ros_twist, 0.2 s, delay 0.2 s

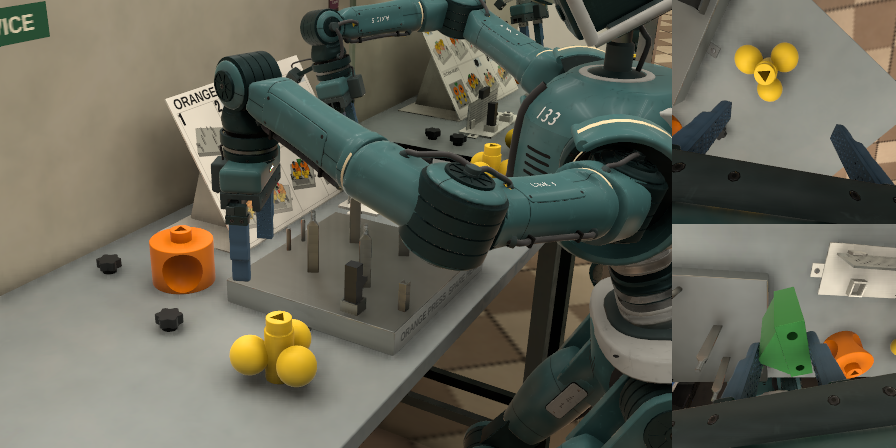R 433 -246 178, -27 3 -96, -10 -99 0, 47. L 481 296 209, 0 0 -100, 0 100 0, 110. Base. Camera 248 1187 644, 13 -91 -40, -99 -15 1

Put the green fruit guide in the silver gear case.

right_twist: {linear: {x: 0.059, y: 0.174, z: -0.001}, angular: {x: 0.02, y: -0.02, z: 1.28}}
right_gripper: {position: 0.037}
left_twist: {linear: {x: 0.000, y: 0.000, z: 0.000}, angular: {x: 0.00, y: 0.00, z: 0.00}}
left_gripper: {position: 0.110}
cmd_vel: {linear: {x: 0.000, y: 0.000}, angular: {z: 0.00}}
